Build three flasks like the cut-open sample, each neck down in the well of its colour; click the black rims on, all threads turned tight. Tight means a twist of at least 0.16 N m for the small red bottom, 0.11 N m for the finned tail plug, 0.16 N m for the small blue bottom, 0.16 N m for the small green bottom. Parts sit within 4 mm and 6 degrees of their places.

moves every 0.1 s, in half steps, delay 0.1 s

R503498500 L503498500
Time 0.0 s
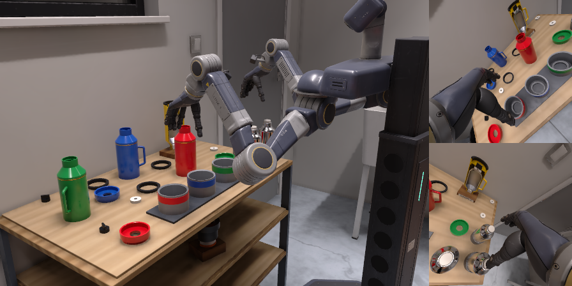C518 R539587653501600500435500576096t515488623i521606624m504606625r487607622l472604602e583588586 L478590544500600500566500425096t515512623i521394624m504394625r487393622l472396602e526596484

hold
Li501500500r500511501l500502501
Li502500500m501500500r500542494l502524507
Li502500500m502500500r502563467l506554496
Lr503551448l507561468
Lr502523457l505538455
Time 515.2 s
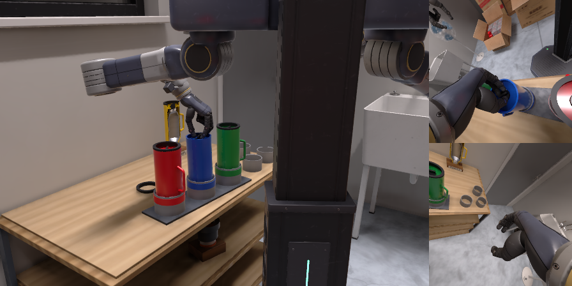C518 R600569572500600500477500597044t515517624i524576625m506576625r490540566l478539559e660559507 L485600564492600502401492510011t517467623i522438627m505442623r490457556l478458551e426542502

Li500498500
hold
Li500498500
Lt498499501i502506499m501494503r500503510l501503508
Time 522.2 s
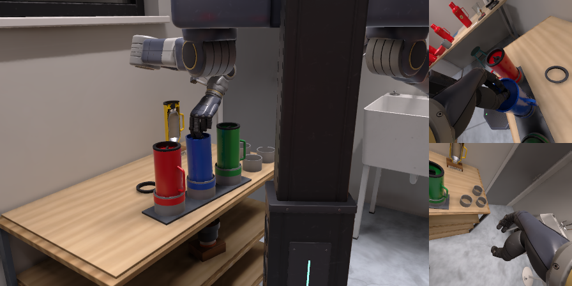C518 R600569572500600500478500597044t515517624i524576625m506576625r490540566l478539559e660558507 L486601563494600503553500585000t522458623i523438626m504450620r489458556l478458551e450530538

Lt500503500i500495500m499496500
Lt498508500i500494500m500492502r500501502l500501501
L501492496t496509501i501498499m501489504r500501504l500502504
L500478497t495507501i501502499m502489504l501502505e500480503
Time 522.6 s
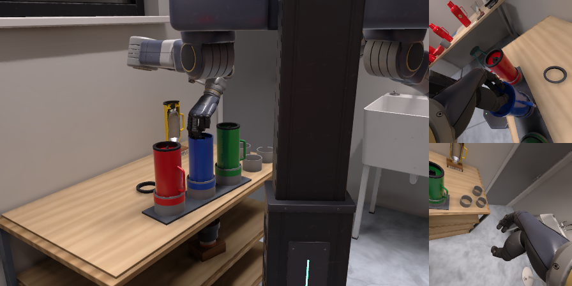C518 R600569572500600500477500597044t515517624i524576625m506576625r490540566l478539559e660558507 L485601564495600504553499585011t521464623i522432626m503444621r490458557l478459552e449531537

L500474500501482498500t496504501m502494503r500501506l501501503
L500486500504442498500t497502501m502498502l500500502
L498496499504412498500r500501505l500500502e478524479
L500502497505404496500r500500502
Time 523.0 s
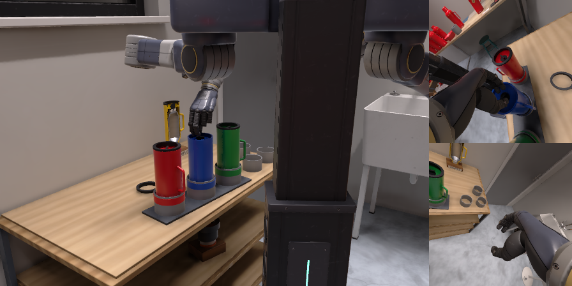C518 R600569572500600500478500597044t515517624i524576625m506576625r490540566l478539559e660559508 L485597564495600505526496597020t516470624i523435625m506436625r490460563l478460556e447529536

L500502497507402497500t499500500r500500502l501500502e461522458
L500500497507402497500
L500498497505404496500e456520442
L500500497505402496500l500501501
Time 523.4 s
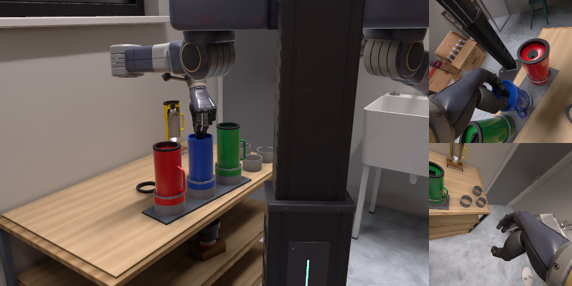C518 R600569572500600500478500597044t515517624i524576625m506576625r490540566l478539559e660558507 L485597564493600505453492588020t515470625i523435625m506436625r490460566l479460559e439534527

L501500498507402497500e456516424
L502500497507402497500
L501500496505402496500e464510416
L500500497505404496500l501500500
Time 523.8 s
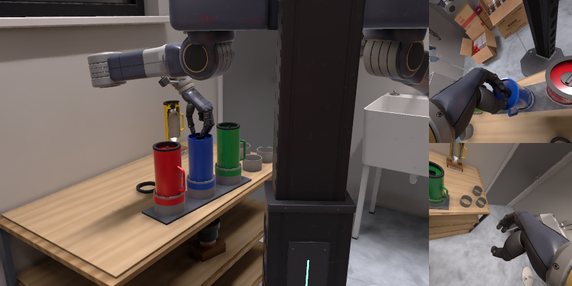C518 R600569572500600500478500597044t515517624i524576625m506576625r490540566l478539559e660559507 L485597564492600504405491530020t515470625i523435625m506436625r490460566l478461559e429538510

L500500497507404497500e476498417
L501498498507402497500
L501498498507406497500
L502500497505414496500
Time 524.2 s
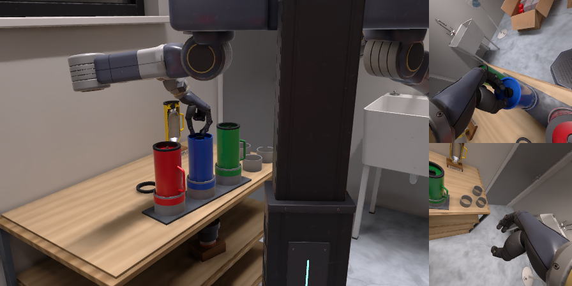C518 R600569572500600500478500597044t515517624i524576625m506576625r490540566l478539559e660559507 L485597564492600503406493466020t515470625i523435625m506436625r490460566l479461559e423538492

L502500497505420496500e499504470
L504500498504420498500e512572476
L503500500504416498500e525614486
L497498500507408497500
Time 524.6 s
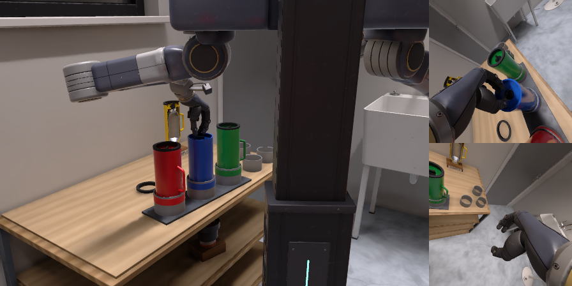C518 R600569572500600500478500597044t515517624i524576625m506576625r490540566l478539559e660559507 L486597564493600501451497413020t515470625i523435625m506436625r490460566l479461559e423542483

L497498500506404499500
L500504500504428498500
L500512500503466500500
L498518499
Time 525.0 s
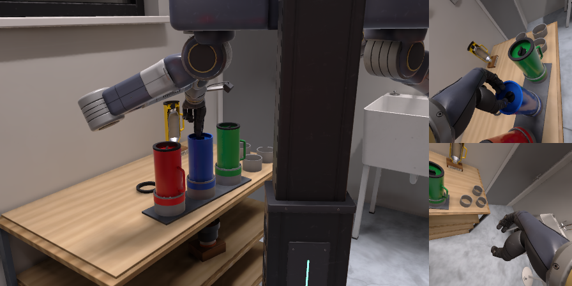C518 R600569572500600500478500597044t515517624i524576625m506576625r490540566l478539559e660559507 L486597564495600502507502400020t515470625i523435625m506436625r490460566l479461559e429560487

L498518496
L498514496
hold
hold
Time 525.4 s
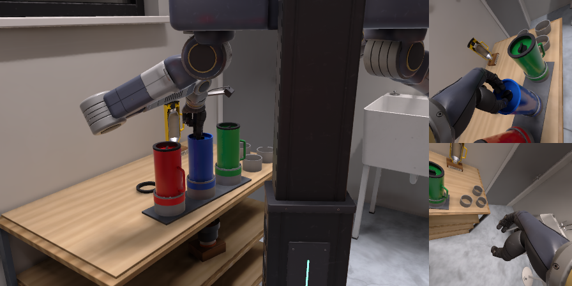C518 R600569572500600500478500597044t515517624i524576625m506576625r490540566l478539559e660559507 L485601564494600502509502400020t515470625i523435625m506436625r490460566l479461559e430562486

Lt500499500m501501500
Lt500494500i500505500m500505500
Lm500505500
Lt500495500i500505500m500505500
Lt500501500i500505500m500505500
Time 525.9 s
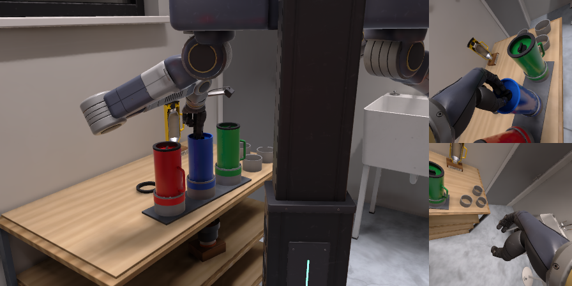C518 R600569572500600500478500597044t515517624i524576625m506576625r490540566l478539559e660559507 L485601564494600502509502400012t515467625i523439625m506440625r490460566l479461559e430562486

Li500505500m500505500
Li500506500m500505500
Li500506500m500505500
Lt501485496i499506498m500505497r500500499
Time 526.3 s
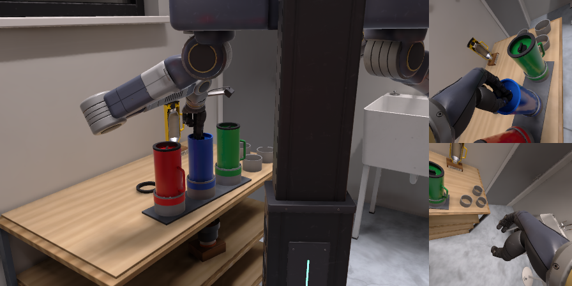C518 R600569572500600500478500597044t515517624i524576625m506576625r490540566l478539559e660559507 L485601564494600501509502400008t515468625i524444626m506446626r490460566l479461559e430562487

Lt504465484i497514492m499513491r500500497l500500498
Lt507450469i494523486m498520485
Lt508449466i494526485m497521485r500500497l501500497
Lr500500497l501499497
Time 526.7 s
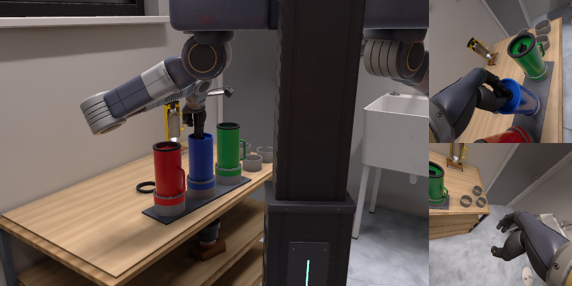C518 R600569572500600500478500597044t515517624i524576625m506576625r490540566l478539559e660559507 L485601564494600501509502400005t515467625i525443626m507449624r490460564l479461557e430562486

L501510498
L500524497r500500497l500499498
L500532497r500499497l500500498
hold
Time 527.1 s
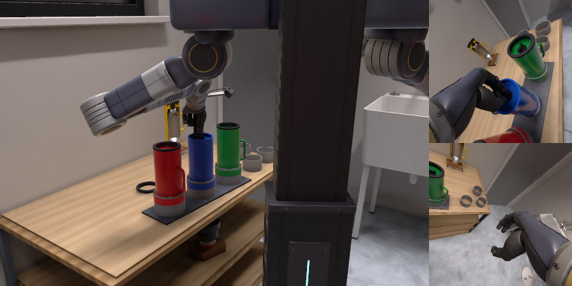C518 R600569572500600500477500597044t515517624i524576625m506576625r490540566l478539559e660558507 L485601564494600503509504400005t515466624i524443626m506449623r490460560l479460554e431563486

Lr500499497l500499498
hold
hold
L500530497493524503500r500499499l500499499
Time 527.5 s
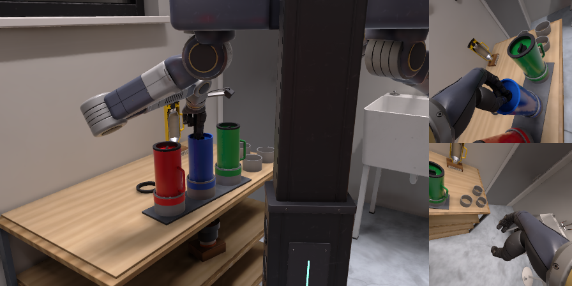C518 R600569572500600500478500597044t515517624i524576625m506576625r490540566l478539559e660559507 L485601564495600503509504400005t514466624i523444625m506450623r490459557l478459552e431563486

L500532497492560504500
L498532496493558503500e472440480
L497532493496528502500m498516488r500499499e487470491
Le501500496
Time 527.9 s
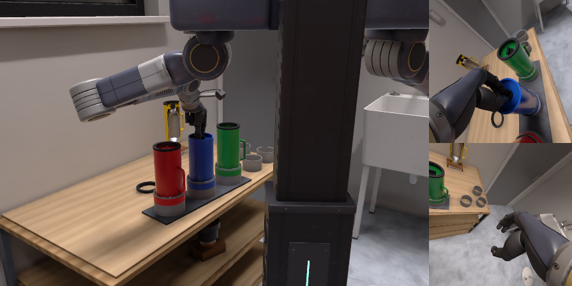C518 R600569572500600500478500597044t515517624i524576625m506576625r490540566l478539559e660559507 L485601565494600504477502403002t520466624i522442626m505457619r490458557l478458551e426553483

Li496529485m500503499
L501530496492502501500t504452468m501498503
L505516493t503457474i497526488m501493506r500500501
L511492488t499478490i500509495m501479509r500501504l501502503
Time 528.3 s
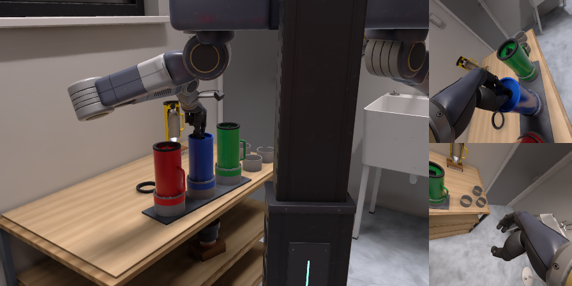C518 R600569572500600500478500597044t515517624i524576625m506576625r490540566l478539559e660559507 L485601564494600505476503403000t519464624i522440626m505466613r490457556l478458551e425552481

L514484488t497508500i501492499m501471510r500502508l500501505
L507484493t498525503i500489499m501470508r500501505l501502507
L505482493499502502500t498529503i500489499m501468508
L502480497t499516501i500493500m501474504r500500502l501501503
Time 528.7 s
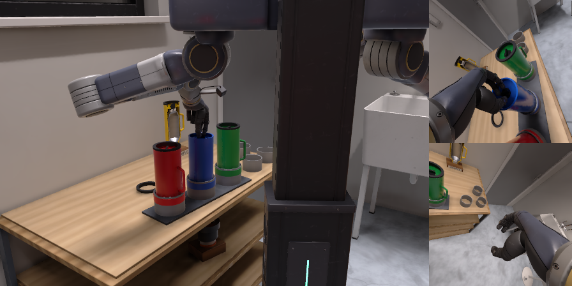C518 R600569572500600500477500597044t515517624i524576625m506576625r490540566l478539559e660559507 L487598563494600502475500403024t516472624i523430625m506438623r490459563l479460557e425551483

L501476498t500504500m501488501
L500474500m500501500l500500501
L501480498r500500502
L500490497m500505500
